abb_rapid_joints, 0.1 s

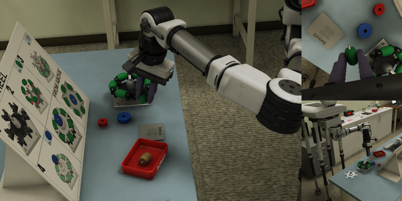R joints -71 95 75 125 83 88 -117, 661 30 80, 19 -10 -98, 85 -47 22, 22. Torso joints 493. Base. Camera 644 1114 810, 0 -82 -57, -100 4 -6
MoveAbsJ [-70.8,94.7,75.1,125.0,83.3,88.0,-116.6], vmax, fine, tool0;
g_MoveTo 22.1;
Set_torso [492.6];
Set_base [0.0,0.0,0.0];

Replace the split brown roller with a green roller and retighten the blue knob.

MoveAbsJ [-64.5,94.3,73.0,121.4,79.4,88.8,-100.4], vmax, fine, tool0;
g_MoveTo 0.4;
Set_base [0.1,0.0,0.0];
